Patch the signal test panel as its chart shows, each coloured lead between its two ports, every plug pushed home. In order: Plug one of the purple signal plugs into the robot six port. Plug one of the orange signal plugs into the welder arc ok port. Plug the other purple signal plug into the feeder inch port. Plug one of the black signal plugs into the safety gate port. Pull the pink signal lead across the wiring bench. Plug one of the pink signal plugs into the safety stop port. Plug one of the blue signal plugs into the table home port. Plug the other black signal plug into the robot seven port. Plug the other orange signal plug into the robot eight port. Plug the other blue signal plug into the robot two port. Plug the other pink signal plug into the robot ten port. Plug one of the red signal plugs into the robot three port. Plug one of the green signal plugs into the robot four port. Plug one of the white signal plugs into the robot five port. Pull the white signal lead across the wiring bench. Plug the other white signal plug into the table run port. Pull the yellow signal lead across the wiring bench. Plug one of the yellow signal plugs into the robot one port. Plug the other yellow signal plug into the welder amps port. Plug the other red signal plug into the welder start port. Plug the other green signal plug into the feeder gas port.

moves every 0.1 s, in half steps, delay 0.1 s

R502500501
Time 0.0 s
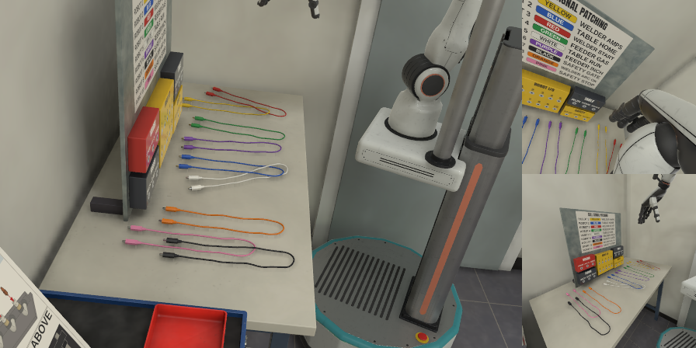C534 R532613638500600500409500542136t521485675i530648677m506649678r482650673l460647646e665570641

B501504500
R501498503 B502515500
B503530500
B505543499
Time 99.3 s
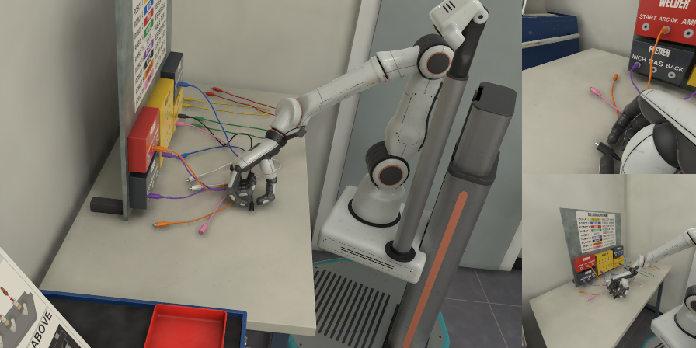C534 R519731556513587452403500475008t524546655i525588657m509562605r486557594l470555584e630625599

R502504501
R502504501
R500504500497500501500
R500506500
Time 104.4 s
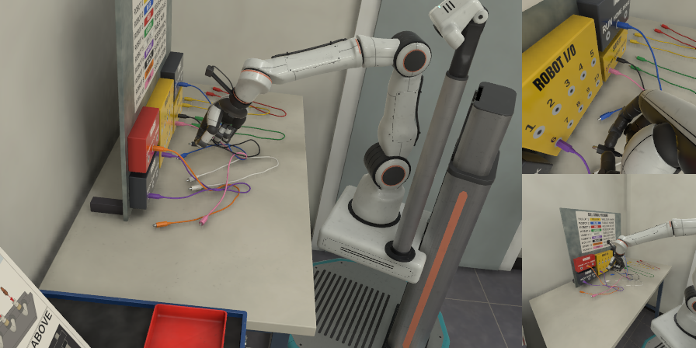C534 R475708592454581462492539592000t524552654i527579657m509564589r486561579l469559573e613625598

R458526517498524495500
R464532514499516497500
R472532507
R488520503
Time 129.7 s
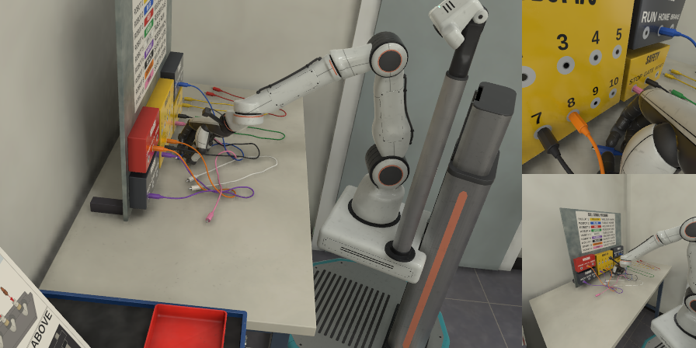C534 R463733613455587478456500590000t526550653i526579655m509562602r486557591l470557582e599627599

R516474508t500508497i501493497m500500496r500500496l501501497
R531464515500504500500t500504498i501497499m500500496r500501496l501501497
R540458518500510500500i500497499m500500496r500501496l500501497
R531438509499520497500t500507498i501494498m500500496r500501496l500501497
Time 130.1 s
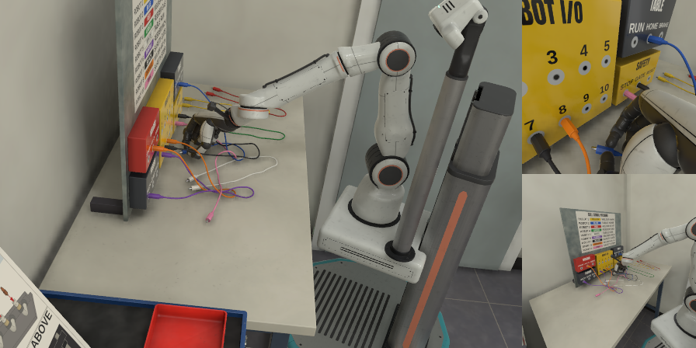C534 R467728616455587479458500591000t525550654i526579656m509562596r486558586l470558578e604626600

R514420494499530497500t500509497i501492497m500500496r500501496l500501497
R505414476502534496500t500510496i502490495m500500496r500501496l500501497
R503418462502534496500t501511495i502489494m500501497r500501497
R500428445500534496500t501513494i502488494m500502498r499502498l500500498
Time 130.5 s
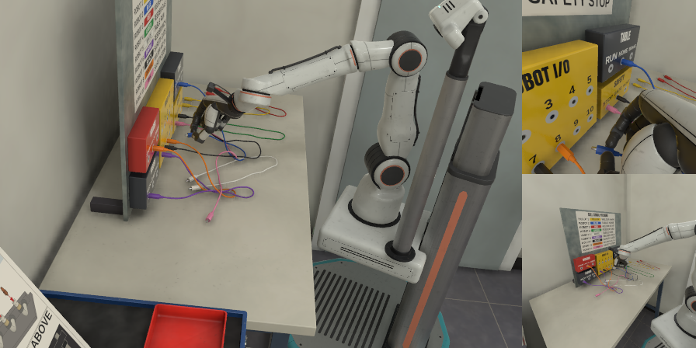C534 R471711614452587490479500598000t525551654i526579656m509562591r486559581l469560573e611625599

R498438432500534496500t501514493i502487493
R490450429500530496500
R484460432499526497500t501515493i503486493r500501499
R475478456499516497500
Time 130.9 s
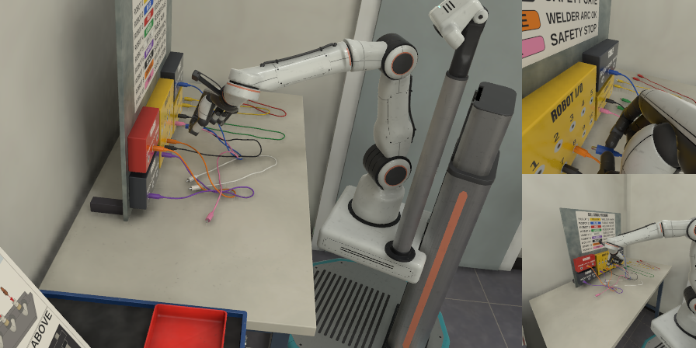C534 R469698600453588501503500600000t525551654i526578656m509564589r485560580l469559572e603626595

R469494481500508500500
R478502496
hold
R502496501t501514493i501488493m500500499
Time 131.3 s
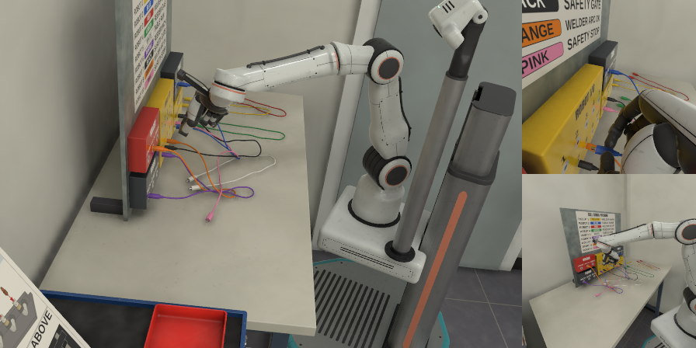C534 R464697596453588505510500600000t525551655i528578656m509564589r486561579l469559572e593629591

Rt501509496i500492496
Rt500507497i500494497
hold
R497498501500502500500
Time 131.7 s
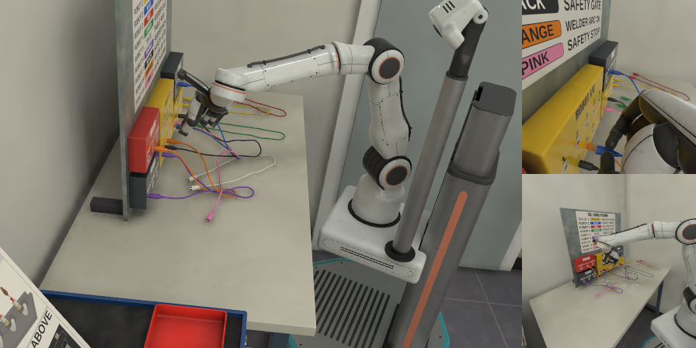C534 R464697596453588504509500600000t525551655i526578656m509564588r486561579l469559572e594629591

R488498501499504502500
R481500502501506503500
R481500502
R484498501
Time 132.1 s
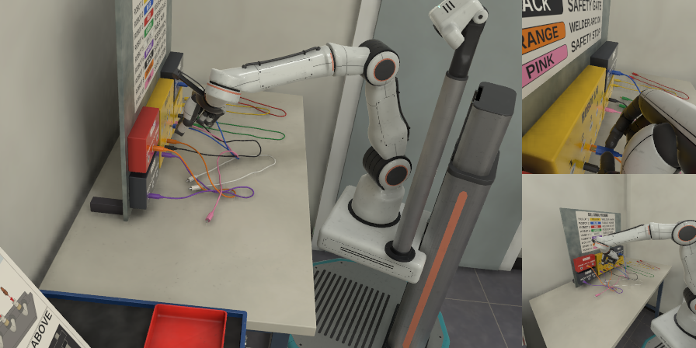C534 R461697596452588506512500599000t524551655i526578656m509564588r486561579l469559572e590630590

R488496503
R488498501
R490500502
R495498502
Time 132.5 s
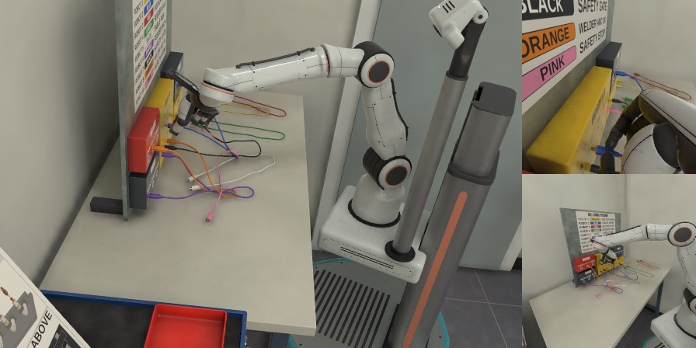C534 R458697596453588506513500599000t524551655i526578656m509564588r486561579l469559572e587632589

R497496501499500502500t501508496i501493497
Rt502509496i502492496
Rt502511495i502490495
Rt502512494i502489494
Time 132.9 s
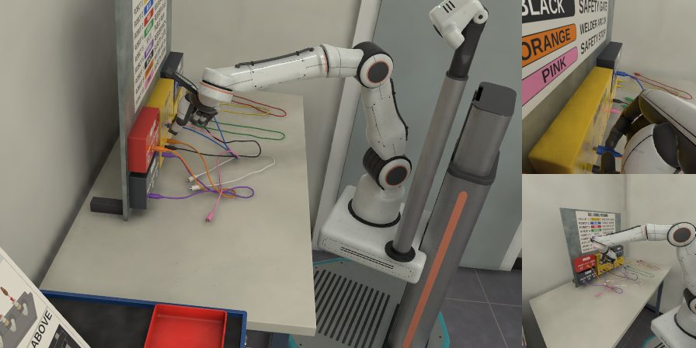C534 R457697596452588506513500599000t524551655i526579657m509564588r486561579l469559572e586632589

Rt503519491i503483490m500500501r500500501l501500501
Rt504523488i504479487
R498498499t504523487i504478486
R496496498t504523487i503477485r500501499
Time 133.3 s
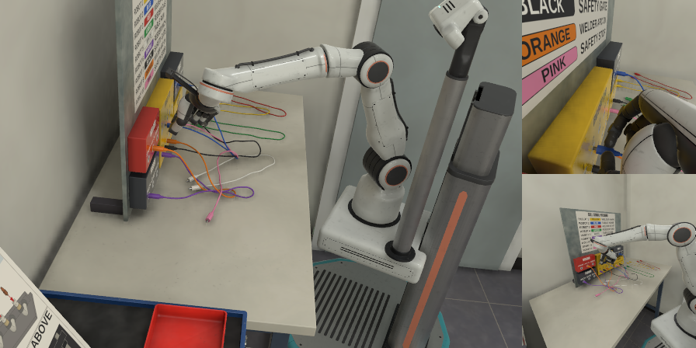C534 R457697596452587506513500599000t524552655i528579657m509564589r486561580l469559573e586632589

R496498500
R493498501i505477486l500500499
R491498500
R489498499
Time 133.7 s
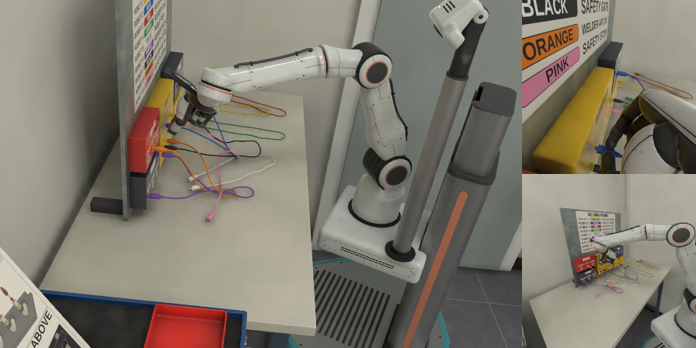C534 R457697596452588506513500599000t524552655i526579657m509564589r486561580l469559572e586632589

R487498498
R485498499
R484498501
R485498499
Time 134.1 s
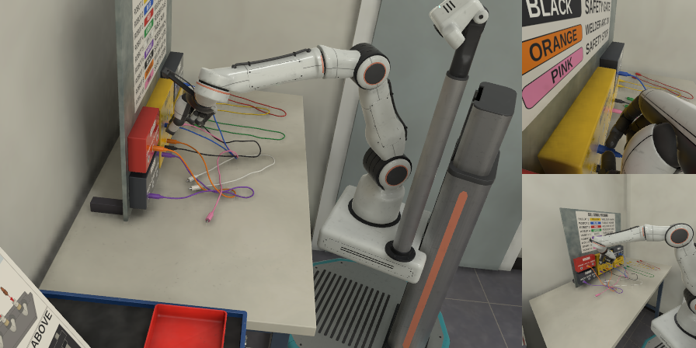C534 R455697596452588506513500599000t523553654i526579657m509564589r486561579l468559572e584633588

R485498499
hold
hold
R492498498t503512494i503487493
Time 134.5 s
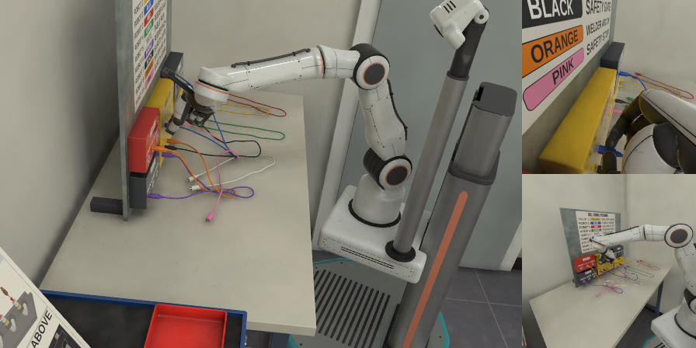C534 R455696596452587506513501599000t522553654i526579657m509564589r486561579l468559572e584633588

R496498498t501500500i500499500
R499498497t500499500i500501500
R501500498t500498500i499501500
R503502499t500497500i500501499
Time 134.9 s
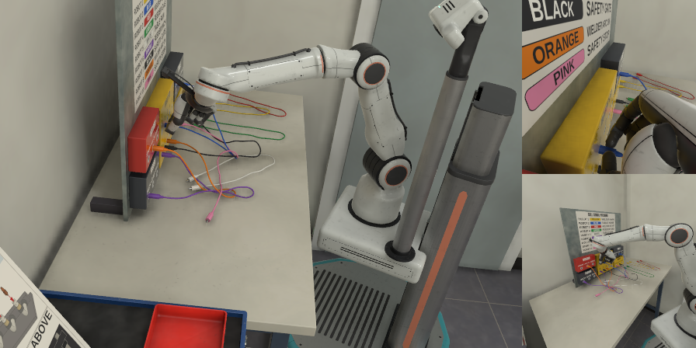C534 R455696596452587506513500599000t522552654i526582658m509564589r486561579l468559572e584633588

R507498499t500497500i500502500
R521490499t501494500i499507499m500498506r500497504l501498505
R537478498t501496500i499507499m500499508r500498504
R548462492500492500500t501498500i499504499m500500508r500497509l501497508
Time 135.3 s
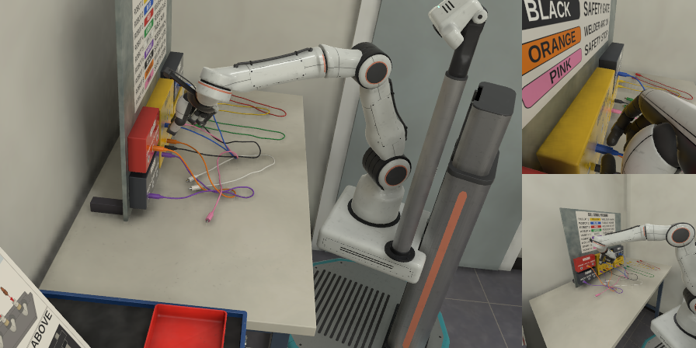C534 R457695595452587506513500599007t523547654i525587657m509563593r486559582l469558575e586632589

R552456485500484500500i500499500m499500508r500499506l500499505
R543458476500474500500m499499507l500500504
R529468468501468498500t501500501m500499505r500500503l501500502
R530476452500464500500l501500502
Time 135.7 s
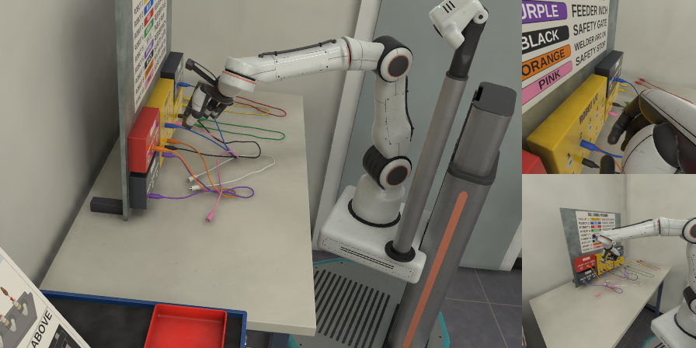C534 R467687591451587499497500600008t524546654i525588657m509562603r486558589l469556581e599628592

R539484439498464499500m500500502r500500503l501500502
R548488430498464499500r500500503l500500502
R551492423498464499500r500499502
R554500422497464501500l501499501
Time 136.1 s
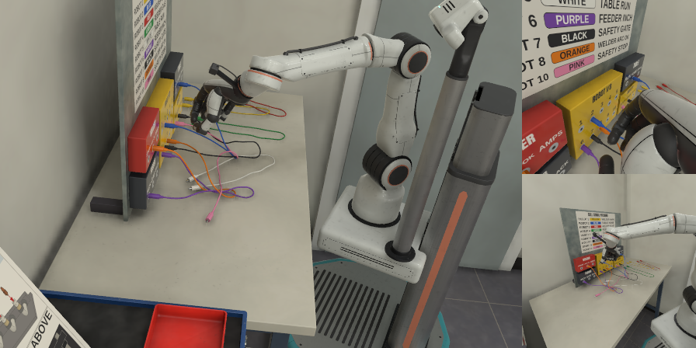C534 R475684575454588486470500595008t524546655i525588657m509561605r486558593l469556584e611625596

R552508425497464501500
R549518432498462499500
R541528444498464499500
R534542454498464499500
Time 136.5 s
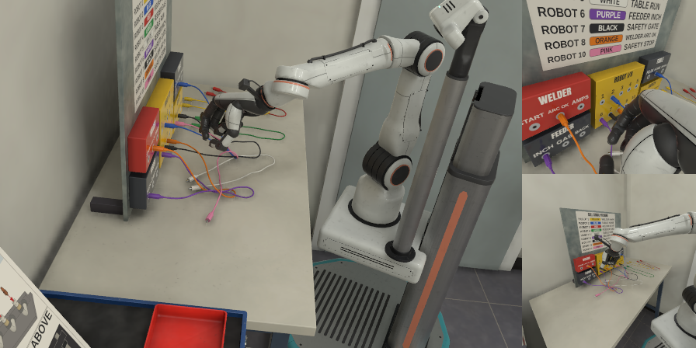C534 R486687559459587474446499584008t524546655i525588657m509561605r486557594l470555585e622625601

R527552464497464501500
R519564474497462501500
R514570485498462499500
R510578489498464499500
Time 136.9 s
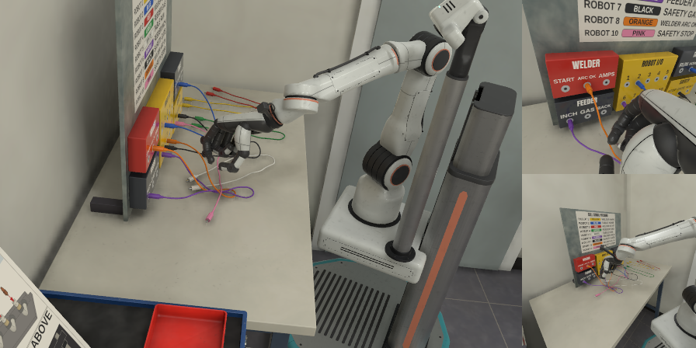C534 R491700550468587464424499565008t524546655i525588657m509561605r486557594l470555585e628625604

R507584490497466501500
R503584488497472501500
R499576484497480501500
R496562485498490499500
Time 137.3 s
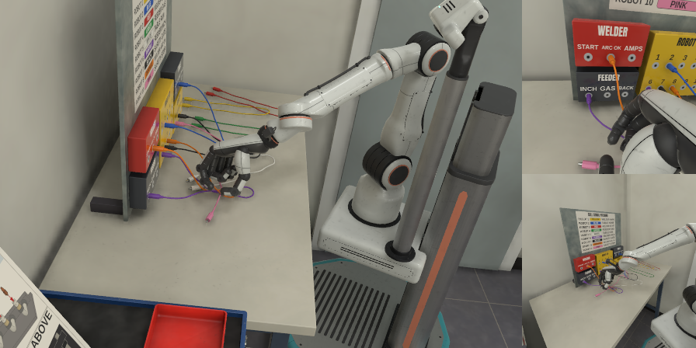C534 R493718546478587457411500545008t524546655i525588657m509561605r486557594l470555585e627625603

R496544489
R497522496
R500506500499500502500
R501498503
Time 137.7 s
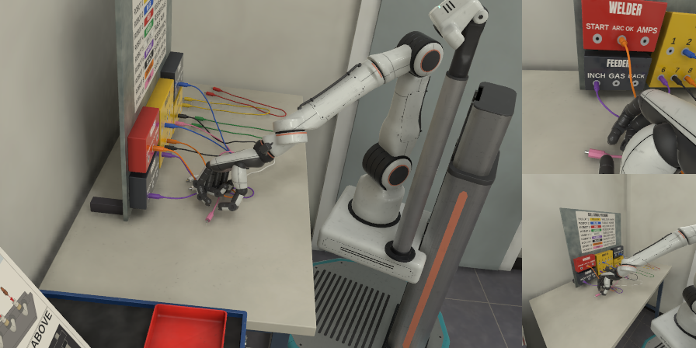C534 R492726543479587455410500543008t524546655i525588657m509561605r486557594l470555585e621625600

hold
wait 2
R499498502
R498498504
hold
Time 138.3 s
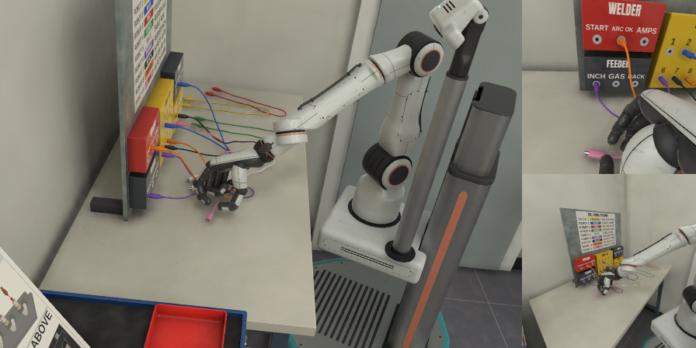C534 R492726544479587455410500543008t524546655i525588657m509561605r486557594l470555585e621625600

hold
hold
R500500500
R499502497
R498506495
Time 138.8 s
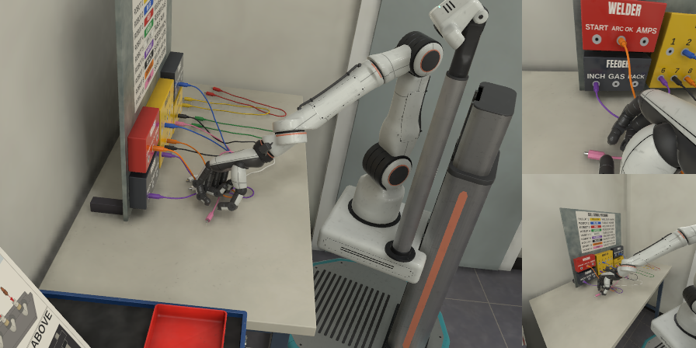C534 R491726544479587455410500543008t524546655i525588657m509561605r486557594l470555585e620625600

R498506495
R498506495500498500500
R498506495
R498506495
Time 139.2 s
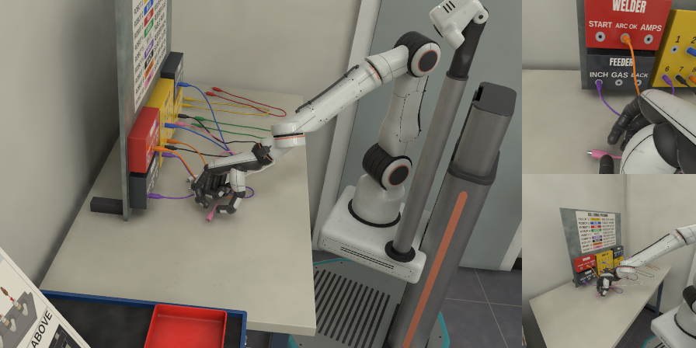C534 R491728542479587455409500542008t524546655i525588657m509561605r486557594l470555585e618625599

R500506496
R500508496
R499508497
R501508498
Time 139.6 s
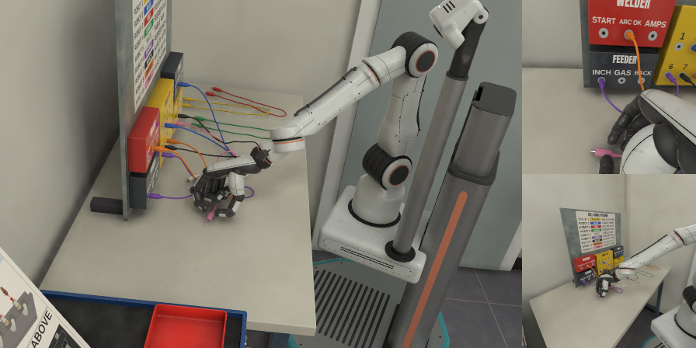C534 R490730540479587455409500542008t524546655i525588657m509561605r486557594l470555585e616625598

R500508500
R500508500
R500506500
R502504501
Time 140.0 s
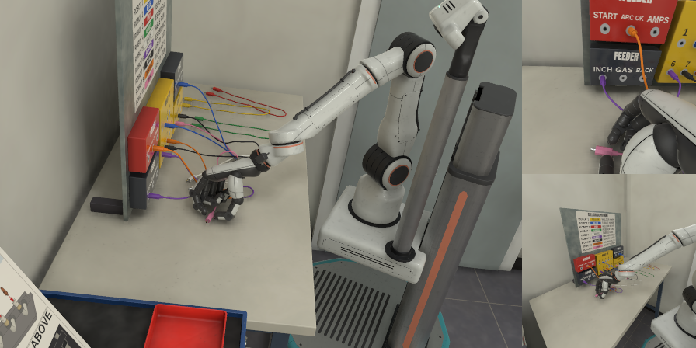C534 R490732540479587455409500542008t524546655i525588657m509561605r486557594l470555585e615625597

R502504501
R501504503
R501506503
Rl500501500
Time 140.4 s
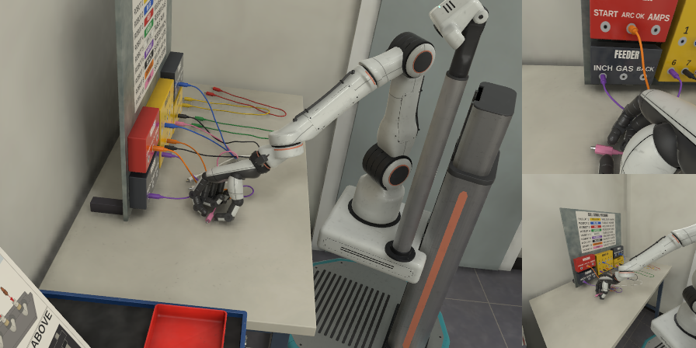C534 R490733540479587455409500542007t525546655i525588657m509561605r486557594l470555585e614625597

R502498501
hold
Rt499499500
hold
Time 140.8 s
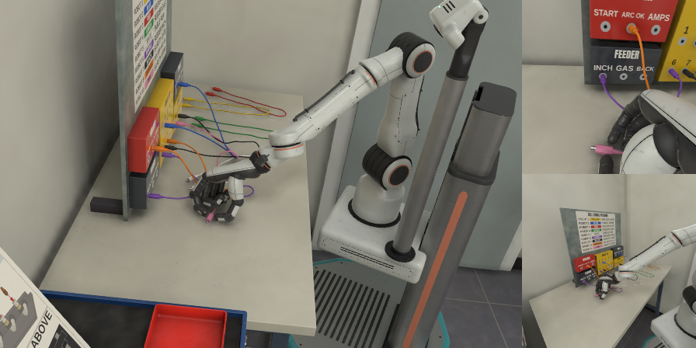C534 R490733540479587455409500542007t525546655i525588657m509561605r486557594l470556585e614625597

hold
Rl500499500
Rt500505500i501495500
R500500500
R500502500i500495500
